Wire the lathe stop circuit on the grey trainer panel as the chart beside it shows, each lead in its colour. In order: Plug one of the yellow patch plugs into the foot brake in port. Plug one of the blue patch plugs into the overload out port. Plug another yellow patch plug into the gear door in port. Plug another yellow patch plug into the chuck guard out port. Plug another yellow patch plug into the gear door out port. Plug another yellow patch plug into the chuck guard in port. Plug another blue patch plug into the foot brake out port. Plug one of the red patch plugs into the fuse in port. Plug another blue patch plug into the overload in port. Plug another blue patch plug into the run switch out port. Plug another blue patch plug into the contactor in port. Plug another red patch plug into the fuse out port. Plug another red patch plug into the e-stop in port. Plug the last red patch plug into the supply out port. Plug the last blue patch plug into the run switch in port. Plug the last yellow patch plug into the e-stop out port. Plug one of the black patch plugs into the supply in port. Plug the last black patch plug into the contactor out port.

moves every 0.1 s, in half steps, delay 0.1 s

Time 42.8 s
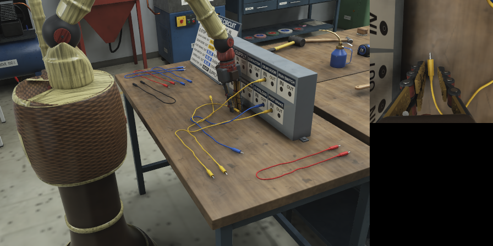C528 R546671604515598487413507451021e476518592

hold
hold
hold
hold
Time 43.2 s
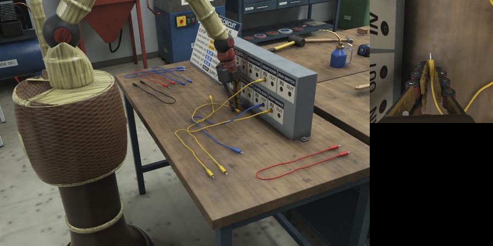C528 R546671604515598487413507451011e476518592

hold
hold
hold
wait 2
R496472499
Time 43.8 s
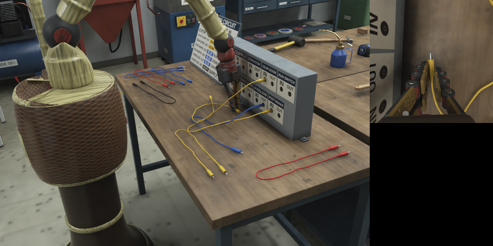C528 R546671604515598487413507451011e476518592

R496442499
R498404499
R497384497
R499372497
